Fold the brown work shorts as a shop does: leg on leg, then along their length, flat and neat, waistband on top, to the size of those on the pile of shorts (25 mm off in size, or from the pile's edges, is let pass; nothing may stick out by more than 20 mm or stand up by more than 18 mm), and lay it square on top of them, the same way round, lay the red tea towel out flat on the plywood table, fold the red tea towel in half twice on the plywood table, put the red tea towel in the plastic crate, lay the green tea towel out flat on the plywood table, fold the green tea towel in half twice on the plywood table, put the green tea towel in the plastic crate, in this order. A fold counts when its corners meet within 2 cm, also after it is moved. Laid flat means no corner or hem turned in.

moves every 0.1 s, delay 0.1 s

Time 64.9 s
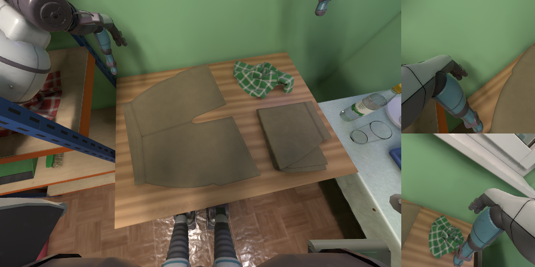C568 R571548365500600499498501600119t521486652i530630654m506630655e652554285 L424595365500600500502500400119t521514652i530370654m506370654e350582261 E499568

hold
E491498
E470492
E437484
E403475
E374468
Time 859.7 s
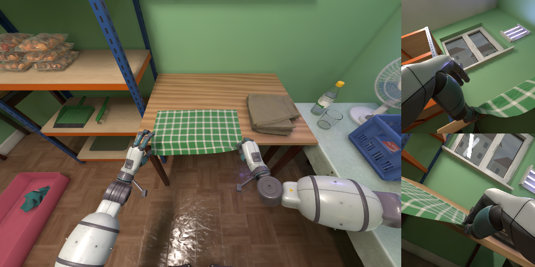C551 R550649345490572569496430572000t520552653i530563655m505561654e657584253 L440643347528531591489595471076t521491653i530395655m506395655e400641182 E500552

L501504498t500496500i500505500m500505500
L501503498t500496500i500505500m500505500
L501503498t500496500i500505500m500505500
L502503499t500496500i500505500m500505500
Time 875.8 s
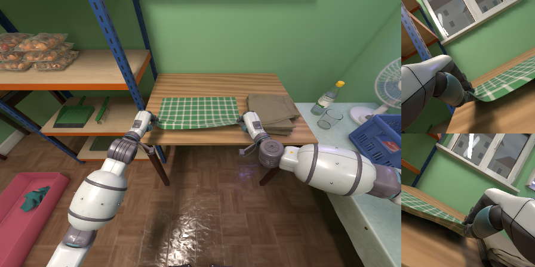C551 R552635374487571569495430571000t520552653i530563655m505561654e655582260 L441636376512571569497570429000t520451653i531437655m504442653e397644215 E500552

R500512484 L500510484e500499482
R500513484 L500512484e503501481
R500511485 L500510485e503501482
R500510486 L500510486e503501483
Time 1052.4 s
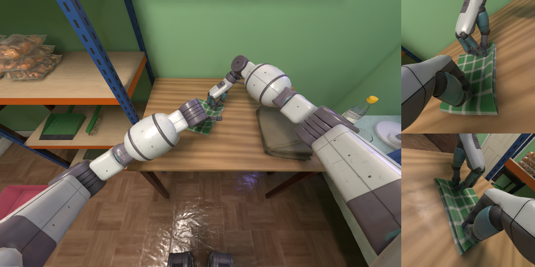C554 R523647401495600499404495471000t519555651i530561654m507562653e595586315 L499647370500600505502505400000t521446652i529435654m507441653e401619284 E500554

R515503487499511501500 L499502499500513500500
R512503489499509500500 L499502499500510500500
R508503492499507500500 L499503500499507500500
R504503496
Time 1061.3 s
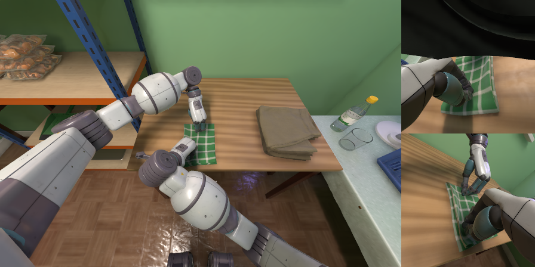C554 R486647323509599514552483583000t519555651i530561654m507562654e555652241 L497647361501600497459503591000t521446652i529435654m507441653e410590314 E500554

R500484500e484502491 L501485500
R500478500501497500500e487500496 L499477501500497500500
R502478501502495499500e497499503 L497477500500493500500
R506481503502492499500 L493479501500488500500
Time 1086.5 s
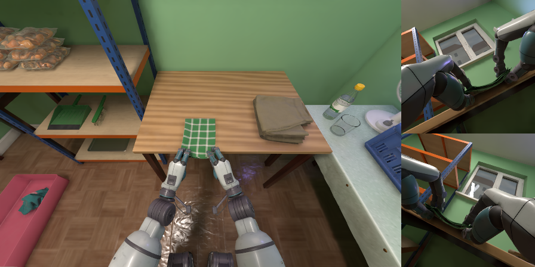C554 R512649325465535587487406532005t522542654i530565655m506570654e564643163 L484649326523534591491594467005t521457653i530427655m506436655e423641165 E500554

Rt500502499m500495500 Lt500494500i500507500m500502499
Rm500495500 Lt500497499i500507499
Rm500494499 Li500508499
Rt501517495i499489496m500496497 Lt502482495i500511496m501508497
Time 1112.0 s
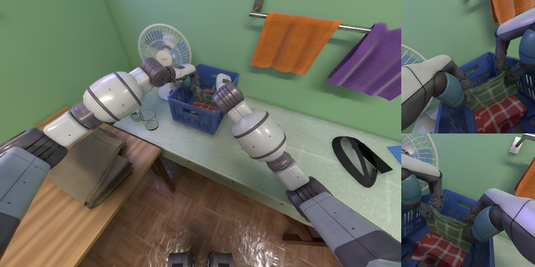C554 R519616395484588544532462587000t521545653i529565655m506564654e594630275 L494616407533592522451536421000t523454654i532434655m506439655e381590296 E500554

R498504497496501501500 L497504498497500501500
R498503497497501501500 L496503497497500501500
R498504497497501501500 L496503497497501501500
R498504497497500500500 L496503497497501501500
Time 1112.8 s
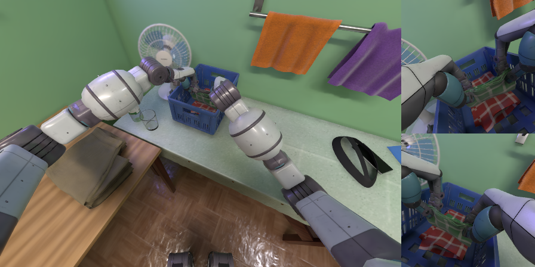C554 R517620392483592536535471589000t521545653i529565655m506564654e591631276 L492620405531594513449528419000t523454654i532434655m506438655e380588296 E500554

R498504497497501500500 L496504497497501501500
R498504497496501500500 L496504498497501501500
R498505497496501501500 L497505498496501501500
R498504497497501501500 L497504498496501501500
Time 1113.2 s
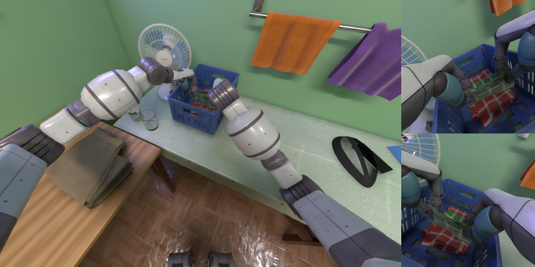C554 R516622391483593532536475590000t521545653i529565655m506564654e589631277 L491622403530595509447524419000t523454654i532434655m506438655e380588297 E500554

R498504497497501501500 L497504498497501502500
R498504497497500500500 L497504498497501502500
R498504498497500500500 L497503499497500501500
R499504499497501500500 L497503499
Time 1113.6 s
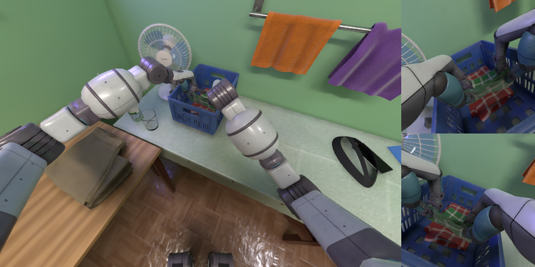C554 R514623389482594529537479591000t521545653i529565655m506564654e587632277 L490624402528596504446519418000t523454654i532434655m506438655e380587297 E500554

R500502499 L498502499499500500500
hold
hold
hold
L499499501
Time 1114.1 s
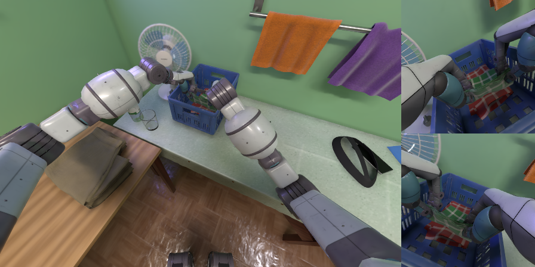C554 R514624389482595527538481591000t521545653i529565655m506564654e586632277 L490624402528596503446518418000t523454654i532434655m506438655e380587297 E500554

R500500500
Lt502471488i497517492m500506495
L498500499t500492495i498500497m499492498
Lt499509499i499484501m500486500
L497500498t499513500i500485500m500484500
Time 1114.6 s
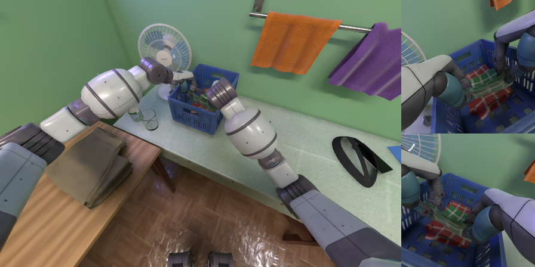C554 R514624389482595527538481591000t521545653i529565655m506564654e586632277 L490624402528596503446518418001t522453652i530431655m505433654e380587297 E500554

Ri499474488 Lt499515501i500487499m501486500
L498500498t500506501i500497499m500493500
L499500498m500498500
L499501497
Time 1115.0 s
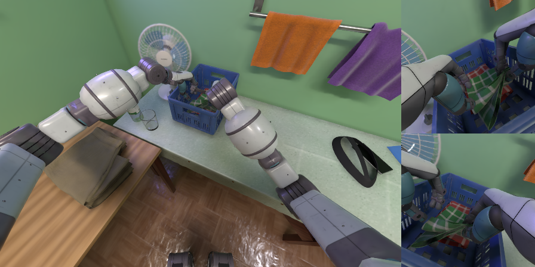C554 R514624389482595527538481591000t522544653i530564655m506564654e586632277 L489624401528596503446518418029t521467653i530417654m506418654e379587297 E500554

L499501498t500499500i500501500
L498500498
hold
L499500499
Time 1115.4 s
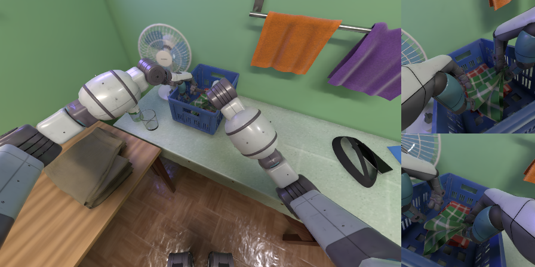C554 R514624389482595527538481591000t522544653i530564655m506564654e586632277 L488624400528596503446518418027t521466653i530419654m506418654e378587296 E500554

L500501499
hold
hold
hold
L500495500
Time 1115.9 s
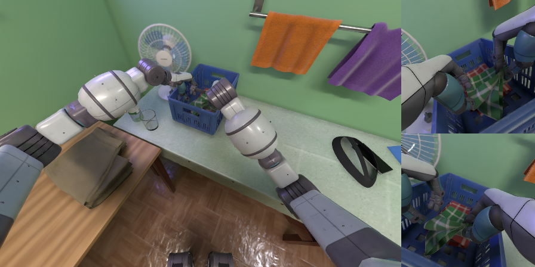C554 R514624389482595527538481591000t522544653i530564655m506564654e586632277 L488625400528596503446518418027t521465653i530419654m506418654e378587296 E500554

L500490500
L500484500e498490504
L500482500
L500480501
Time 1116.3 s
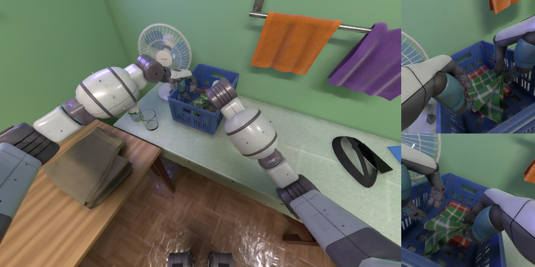C554 R514624389482595527538481591000t522544653i530564655m506564654e586632277 L488620400528596503446518418027t521465653i530419654m506418654e378585296 E500554

L500481500
L500480500
L499480500
L499481499
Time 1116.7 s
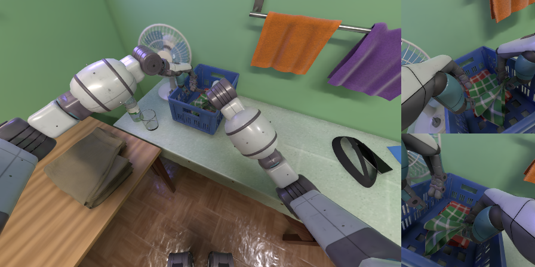C554 R514624389482595527538481591000t522544653i530564655m506564654e586632277 L488612400528596503446518418027t521465653i530419654m506418654e377582298 E500554

L499480499
L498480499
L498480500
L498482499
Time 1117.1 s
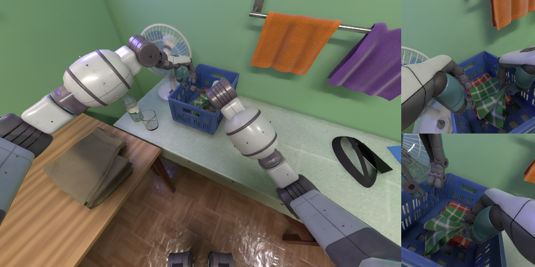C554 R514624389482595527538481591000t522544653i530564655m506564654e586632277 L487604400528596503446518418027t521465653i530419654m506418654e376579299 E500554

L498483499
L498487499e497491502
L499491500
L500496500
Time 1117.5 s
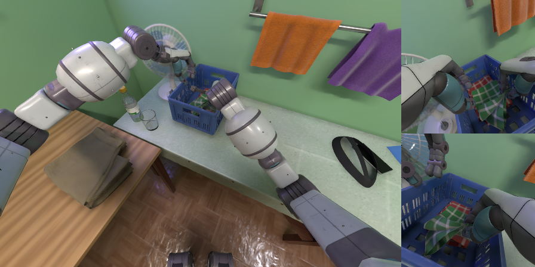C554 R514624389482595527538481591000t522544653i530564655m506564654e586632277 L487598399528596503446518418027t521465653i530419654m506418654e375576300 E500554

L500498500
hold
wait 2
L503502503t500496500i500503500m500503500
L506505506500499501500t500495500i500504500m500504500
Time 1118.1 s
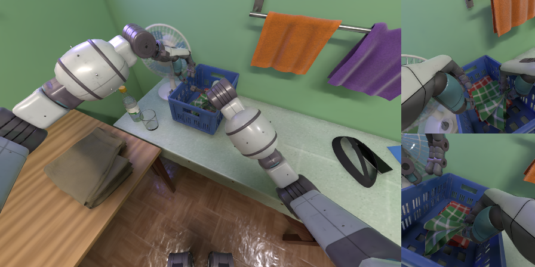C554 R514624389482595527538481591000t522544653i530564655m506564654e586632277 L487597399528596503446518418027t521465653i530419654m506418654e375575300 E500554

L511508508501498501500t500495500i500504500m500504500
L513509510502498501500t500495500i500505500m500504500
L513511510502498501500t500495500i500505500m500504500
L512512510502497502500t500495500i500505500m500505500
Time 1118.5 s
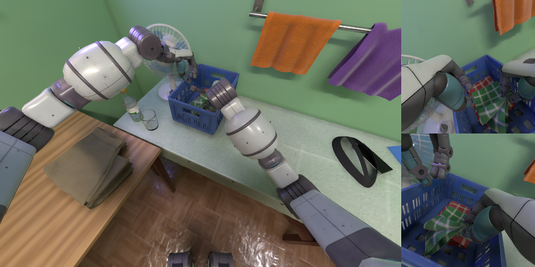C554 R514624389482595527538481591000t522544653i530564655m506564654e586632277 L490600402527596505447519417016t522460653i530424655m506423654e379576302 E500554

L511513509503497502500t500495500i500505500m500505500
L511513509503498502500t500495500i500505500m500505500
L509513509502498502500t500495500i500505500m500505500
L508514508502498501500t500495500i500505500m500505500
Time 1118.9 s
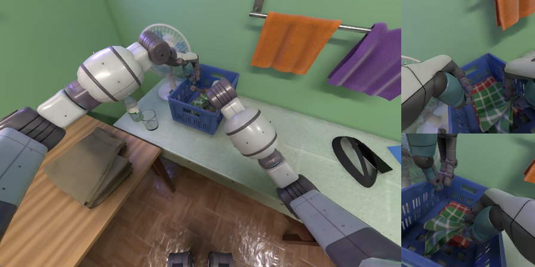C554 R514624389482595527538481591000t522544653i530564655m506564654e586632277 L495605407524597508450520416004t522454654i530430655m506429654e384579305 E500554

L507515506502498501500i500504500m500505500
L506516506502498501500t500495498i500504498m500502499
L506515506503499500500t501485495i500510496m500504498
L505517506t502480493i499514495m500505498e505506500
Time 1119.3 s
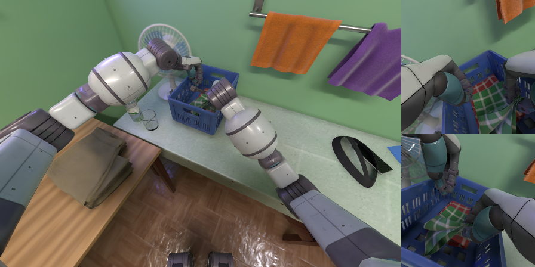C554 R514624389482595527538481591000t522544653i530564655m506564654e586632277 L498611410522597511452521415000t522450654i530434655m506435654e388582306 E500554

L505518506502499500500t501488496i499509497m500503499
L504518505502499501500t501497499i500505499m500499501
L504519504502499500500t501500500i501502500
L503519503502499500500i501502499
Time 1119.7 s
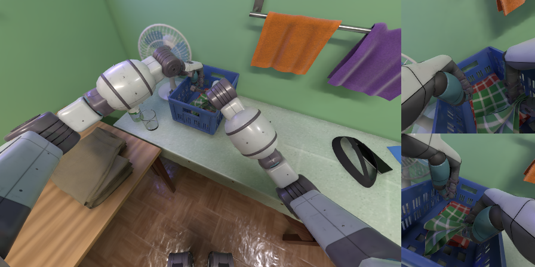C554 R514624389482595527538481591000t522544653i530564655m506564654e586632277 L500618412522597514453523415000t521447653i529434655m506437653e390585306 E500554

L502519502502500500500t500499499i500502499
L501519501502500500500
L500519501t500497499i500503499
L500519500500500500500
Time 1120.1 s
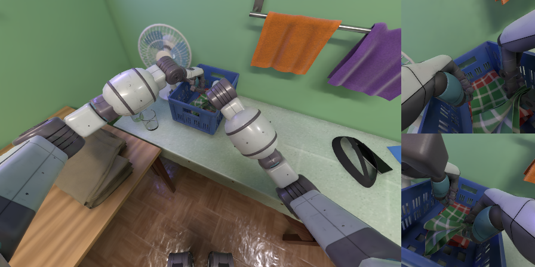C554 R514624389482595527538481591000t522544653i530564655m506564654e586632277 L500626413522596517453525416000t521449653i530434655m506436654e392589304 E500554

L500517500499500501500
L500516500
L500512500
L500510500e500501500
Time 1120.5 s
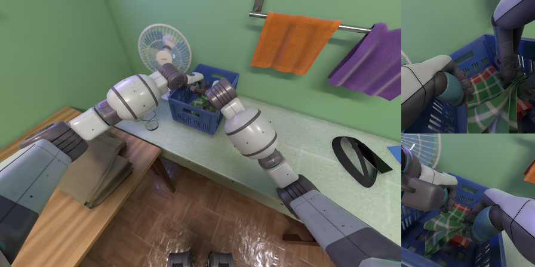C554 R514624389482595527538481591000t522544653i530564655m506564654e586632277 L501633413521596516453524415000t521449653i531435655m506436654e393592303 E500554

hold
hold
hold
Li499503499
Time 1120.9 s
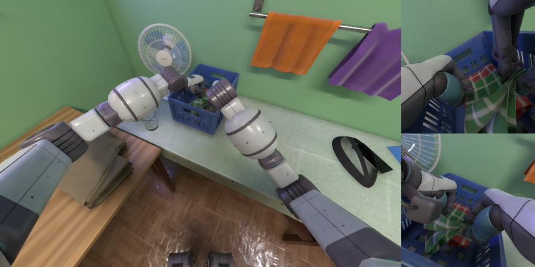C554 R514624389482595527538481591000t522544653i530564655m506564654e586632277 L501635413521596516453524415000t521449653i531435655m506436654e393592303 E500554

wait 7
Lt501497499
hold
hold
L499501498499500500500
L497501495498500500500
L495501492496500501500
L494501491496500501500i500502499
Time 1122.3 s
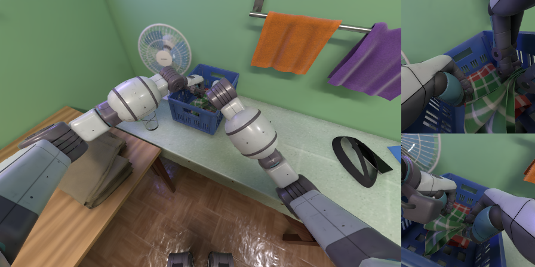C554 R514624389482595527538481591000t522544653i530564655m506564654e586632277 L500635412521597515453523415000t521449653i530435655m506436654e392592303 E500554

L494501491495501501500
L494502490495501501500t501491497i500506498m500502499
L494500490495501501500t503478491i499515494m501506497
L494500490495501501500t505467484i499523489m501510494
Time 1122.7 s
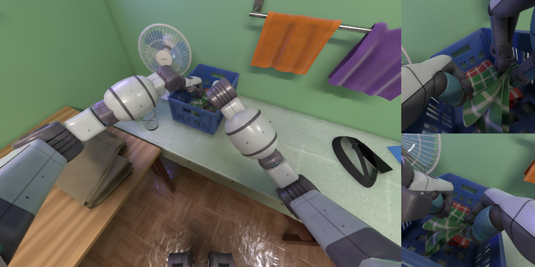C554 R514624389482595527538481591000t522544653i530564655m506564654e586632277 L498636408520598509452517414000t521448653i530435655m506436654e390591302 E500554

L494499491494501500500t505466484i498523489
L493499491494501500500i499524488
L493499491494501500500i500524489
L493498491494501500500
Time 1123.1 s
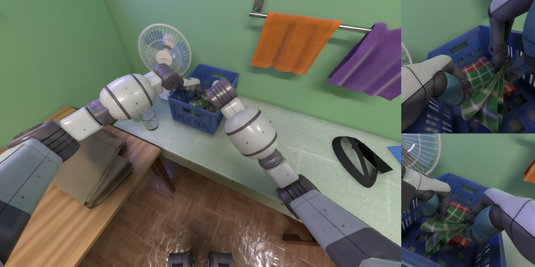C554 R514624389482595527538481591000t522544653i530564655m506564654e586632277 L495636404519598501451511414000t520444652i530435655m506437653e388589302 E500554

L494498491493501500500
L494497491493501500500
L494496491494501500500
L494496491495501501500
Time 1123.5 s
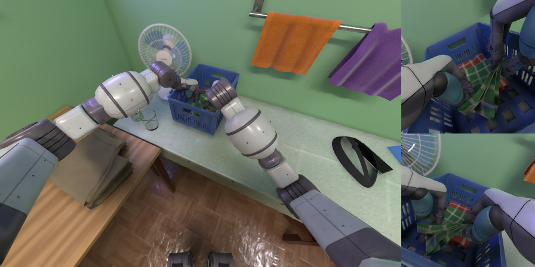C554 R514624389482595527538481591000t522544653i530564655m506564654e586632277 L493635400519598492450503414000t520444652i531436655m506437653e386587302 E500554

L494496492496501501500
L496495493497500501500
L497496494497500501500
L498497496t504480491i499516493m500505498
